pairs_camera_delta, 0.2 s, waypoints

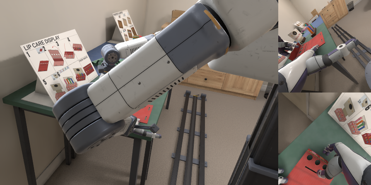R -142 38 1020, 40 86 32, -89 28 36, 60, tips 15 9 125, 24 85 126, 6 84 125, -10 40 66, -21 39 59. L -31 199 884, -5 82 56, -15 55 -82, 96, tips 123 -21 42, 27 -148 91, 4 -161 92, -19 -151 90, -39 -123 85. Base. Camera 1350, 10 -88 -46

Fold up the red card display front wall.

R: position x=+3 y=+3 z=+1 rotation rx=-0.1 ry=+0.0 rz=-0.1 thumb thumb_x=+0 thumb_y=+0 thumb_z=+0 index index_x=+0 index_y=+0 index_z=+0 middle middle_x=+0 middle_y=+0 middle_z=+0 ring ring_x=+0 ring_y=+0 ring_z=+0 little little_x=+0 little_y=+0 little_z=+0 | L: position x=-3 y=+21 z=+0 rotation rx=-6.7 ry=-1.2 rz=-0.8 thumb thumb_x=+0 thumb_y=+0 thumb_z=+1 index index_x=+2 index_y=+9 index_z=+11 middle middle_x=+2 middle_y=+9 middle_z=+12 ring ring_x=+2 ring_y=+9 ring_z=+11 little little_x=+0 little_y=+0 little_z=+0 | base forward=+0 left=+0 turn_left=+0.0
